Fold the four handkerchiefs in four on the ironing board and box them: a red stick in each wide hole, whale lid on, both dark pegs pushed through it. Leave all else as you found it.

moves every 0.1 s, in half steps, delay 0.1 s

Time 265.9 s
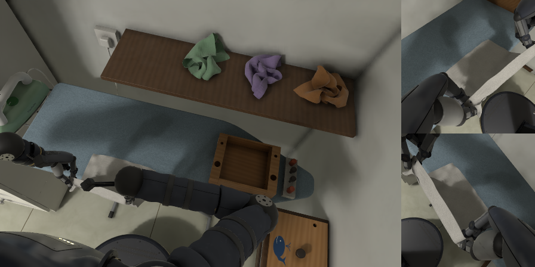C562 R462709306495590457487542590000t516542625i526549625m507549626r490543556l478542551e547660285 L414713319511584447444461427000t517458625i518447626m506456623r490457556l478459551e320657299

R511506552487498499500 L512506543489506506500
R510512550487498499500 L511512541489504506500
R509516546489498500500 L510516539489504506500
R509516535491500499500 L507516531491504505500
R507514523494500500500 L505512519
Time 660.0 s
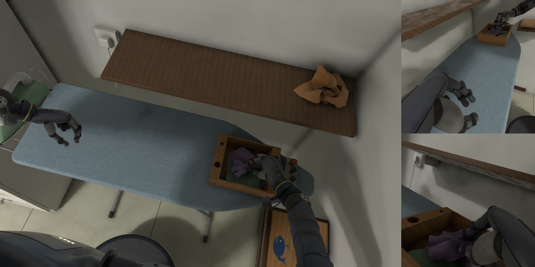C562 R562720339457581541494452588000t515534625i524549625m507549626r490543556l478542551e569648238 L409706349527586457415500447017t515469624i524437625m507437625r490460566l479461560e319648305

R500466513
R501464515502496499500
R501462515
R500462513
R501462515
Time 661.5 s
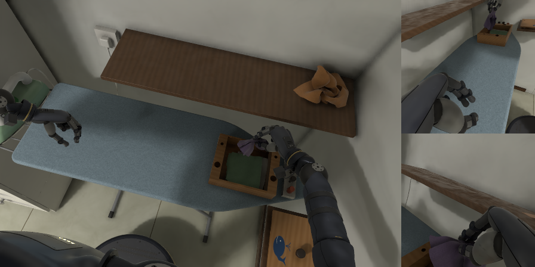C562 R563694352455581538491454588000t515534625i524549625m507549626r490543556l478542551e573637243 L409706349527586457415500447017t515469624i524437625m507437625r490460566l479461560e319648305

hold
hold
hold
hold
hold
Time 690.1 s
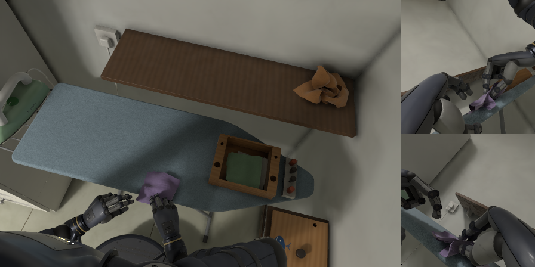C562 R479729309469550581484413547000t515534625i524549625m507549626r490543556l478542551e553668261 L455734304581538545471592474052t515487624i524420625m507420625r490460566l479461560e353691249

R501468504496502501500 L495484498499494479500
R502468506494502502500 L497482497497494480500
R501470504494502502500 L498482494497494480500
R501472504496502501500 L497484497497494480500
R501478504496500501500 L497488499498496484500
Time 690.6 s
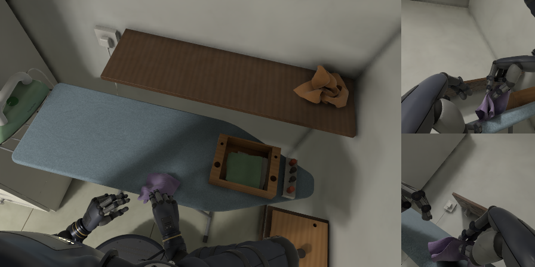C562 R479721310470553579486415552000t515534625i524549625m507549626r490543556l478542551e558663259 L454728303584523549491595470052t515487624i524420625m507420625r490460566l479461560e357692247

R499484503 L499492498498498490500
L499494498500498494500
R500498500501502502500
hold
R500500500500500500500
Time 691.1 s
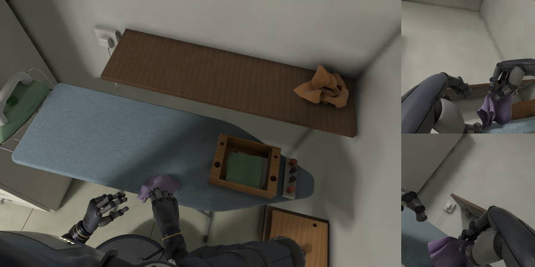C562 R479718310469554578488416553000t515534625i524549625m507549626r490543556l478542551e559662259 L454726303584517551499595469052t515487624i524420625m507420625r490460566l479461560e358693247

hold
hold
L509502497499498496500t500503500i500497500m500497500
L518502491495494493500
L526500490494490489500t500502500
L530502489493486486500
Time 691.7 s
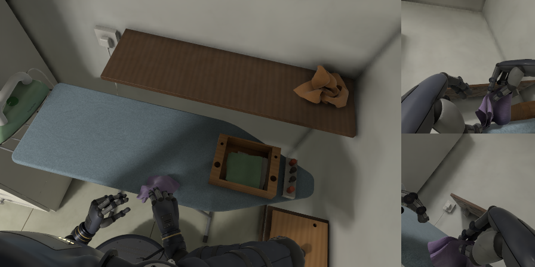C562 R479718310469554578487416553000t515534625i524549625m507549626r490543556l478542551e559662259 L457727302583515553503594467056t515489624i524418625m507418625r490460566l479461560e364694245

L533502492492486484500
L533502496491484482500
L530502501490484480500
L527502505491486482500
L521500511493486486500
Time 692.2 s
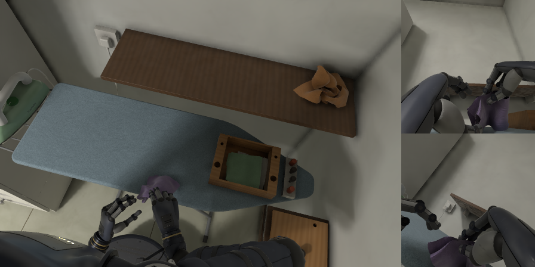C562 R479718310469554578487416553000t515534625i524549625m507549626r490543556l478542551e559662259 L465727301577506564524589462057t515489624i524417625m507417625r490460566l479461560e380695242

L518500515493488488500e536504512
L517498522e518506525
L514494527e505506530
L511492530500500500500e499506530
L509492529e498506524
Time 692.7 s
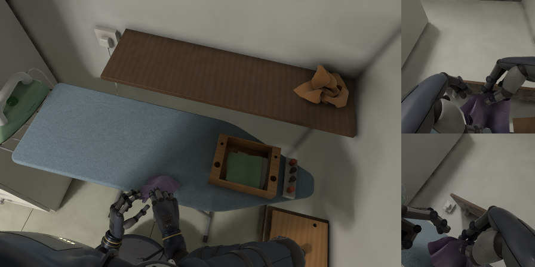C562 R479718310469554578487416553000t515534625i524549625m507549626r490543556l478542551e559662259 L469726307573503568533586461057t515489624i524417625m507417625r490460566l479461560e386697248

L505492526
L502492523
L500494517
L498494511
L498498507
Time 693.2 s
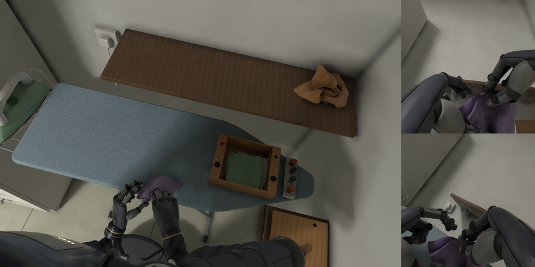C562 R479718310469554578487416553000t515534625i524549625m507549626r490543556l478542551e559662259 L471724313573503568533586461057t515489624i524417625m507417625r490460566l479461560e385697251

hold
L500500500
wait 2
Lt500495500i500504500m500504500
L497498499501502502500t500494500i500505500m500505500
L496496500i500505500m500505500
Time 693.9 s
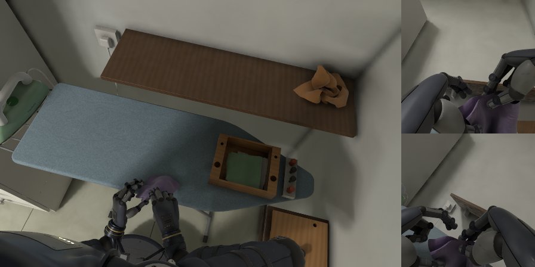C562 R479718310469554578487416553000t515534625i524549625m507549626r490543556l478542551e559662259 L470724313573503568533586461053t515487624i524419625m507419625r490460566l479461560e384697251

L496496500503502503500t500496500i500505500m500505500
L496494500503504503500t500496500i500505500m500505500
L493494498503504503500i500505500m500505500
L493496498504504505500t500496500i500505500m500505500
L495496498t500496500i500505500m500505500
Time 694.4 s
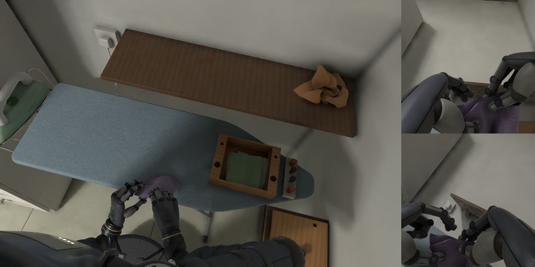C562 R479718310469554578487416553000t515534625i524549625m507549626r490543556l478542551e559662259 L469723313575504566529588462039t515481624i524427625m507427625r490460566l479461560e380697251

L496496500501502504500t500496500i500506500m500505500
L496494500502504506500t500496500i500506500m500505500
L493494498504504505500t500496500i500506500m500505500
L493494498503504503500t500496500i500506500m500505500
L496498500503504503500t500496500i500506500m500505500
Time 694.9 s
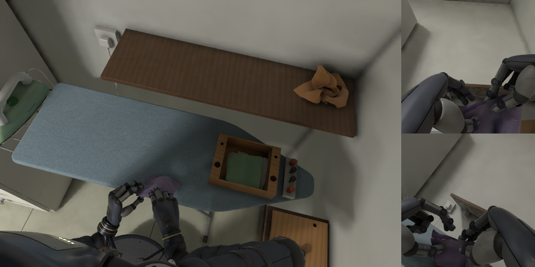C562 R479718310469554578487416553000t515534625i524549625m507549626r490543556l478542551e559662259 L468721313577505564524590464025t515475624i524436626m507435625r490460566l479461560e376697251

L496498500t500496500i500506500m500505500
L498496501501502502500t500495500i500506500m500505500
L497498499t500495500i500506500m500505500
L497500499501500502500t500495500i500506500m500506500
Lt500495500i500506500m500506500
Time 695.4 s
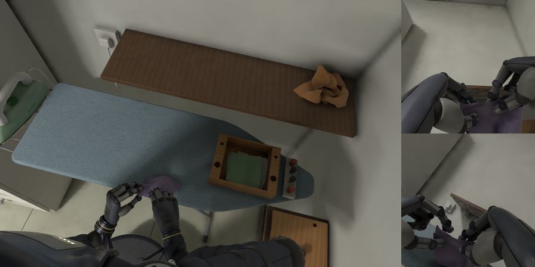C562 R479718310469554578487416553000t515534625i524549625m507549626r490543556l478542551e559662259 L467721312578506563521591464010t515469624i524445626m507442626r490460566l479461560e374697251

Lt499495500i500507499m500506500
Lt499495500i499506499m500506500
Lt500495500m500506500
Lt500493499i499503499
Lt500495499i499502500m499503499
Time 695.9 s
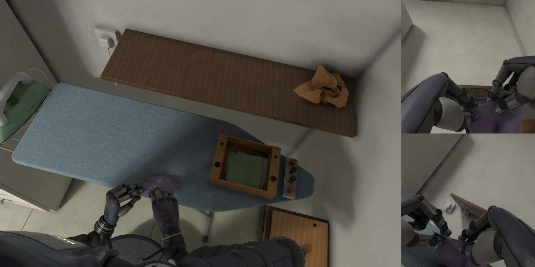C562 R479718310469554578487416553000t515534625i524549625m507549626r490543556l478542551e559662259 L467721312578506563521591464001t515466625i524450625m507450627r490460566l479461560e374697251

Lt501484495i498507497m498508495r500500498l500499498
Lt503474490i496512495m498513492r500500497l500500497
Lt504467485i495515493m498516490l501500497
Lr500500497l501500497
Lr500500497
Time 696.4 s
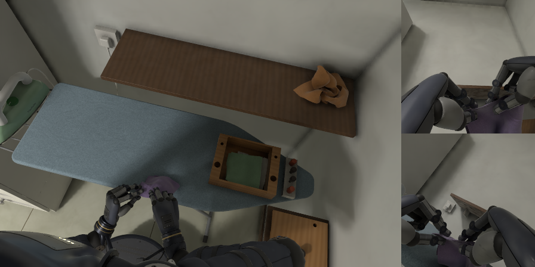C562 R479718310469554578487416553000t515534625i524549625m507549626r490543556l478542551e559662259 L467721312578506563521591464000t515465625i524452625m506450626r490460563l479461557e374697251

Ll501500498
Rt504534485 Lr500500497l500500498
Rt503525490i497491496m499492494r500499502l500499501 Ll500500498
Rt501508497i499504499m500505498r500499504l501498505 Lr500499497l500500498
Rt500498499i500511500m499513499r500498508l501497506 Ll500499498
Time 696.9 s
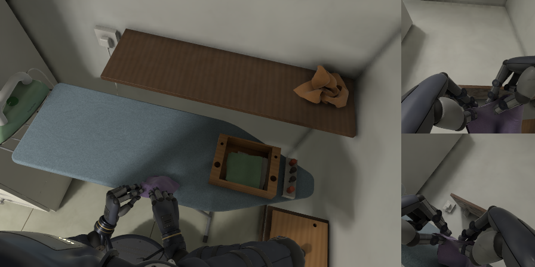C562 R479718310469554578487416553000t515535624i524551625m507551625r490542558l478540552e559662259 L467721312578506563521591464000t515464625i524451625m507450626r490460559l479461553e374697251

Rt500496500i501516501m499513500l501499507 Lr500499498
Rt500493501i500511500m499511501r500500504 Lr500499498
Rt500496501i499504500m500503501r500500502l500500502 Ll500499499
Rt500499500i499499499r500500502l500500501 Lr500499499
Ri500498500m500498500 Lr500498499l500499499
hold
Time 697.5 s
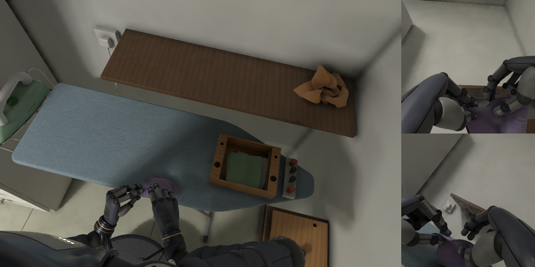C562 R479718310469554578487416553016t515531624i524562625m506562626r490541566l479539560e559662259 L467721312578506563521591464000t515464625i524451625m507450626r490457556l478459551e374697251

hold
Lr499499500
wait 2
R504500499
R510498498
R516498496
R518500496
R519500495e510492481
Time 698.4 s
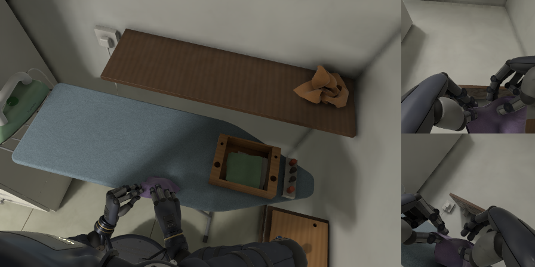C562 R482718310469554578488416553016t515531624i524562625m506562626r490541566l479539560e560660258 L467721312578506563521591464000t515464625i524451625m507450626r490457556l478459551e374697251

R519500495e511492477
R519500495
R519500495
R514500497
R510500498
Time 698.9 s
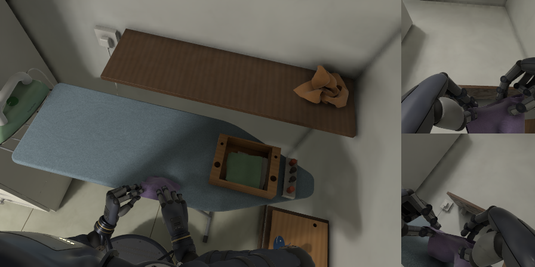C562 R487718308469554578487416553016t515531624i524562625m506562626r490541566l479539560e563658254 L467721312578506563521591464000t515464625i524451625m507450626r490457556l478459551e374697251

hold
hold
hold
R500502500t500504500i500495500m500495500
R500504500
